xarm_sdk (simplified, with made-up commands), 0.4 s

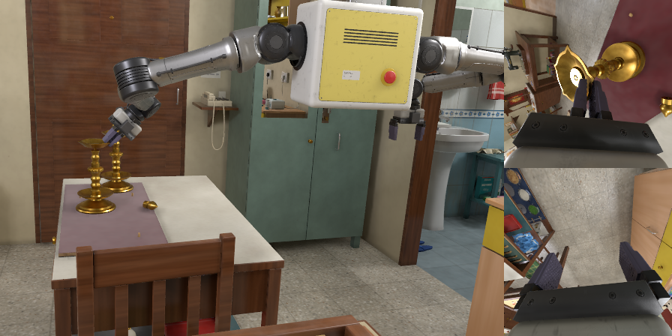R 260 -365 288, 0 0 -100, 0 -100 0, 94. L 353 670 240, -8 69 -72, 15 -70 -70, 8. Base. Camera -1295 629 560, 94 -26 -23, -25 -97 6
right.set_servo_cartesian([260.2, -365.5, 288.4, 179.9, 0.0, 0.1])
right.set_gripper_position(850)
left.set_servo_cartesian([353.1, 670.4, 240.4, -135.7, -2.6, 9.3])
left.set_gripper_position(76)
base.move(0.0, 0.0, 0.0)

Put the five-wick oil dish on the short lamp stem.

right.set_servo_cartesian([260.2, -365.3, 288.4, 180.0, 0.0, 0.1])
left.set_servo_cartesian([352.7, 669.6, 231.3, -135.7, -2.6, 9.3])
left.set_gripper_position(0)
base.move(-0.1, 0.0, 0.0)
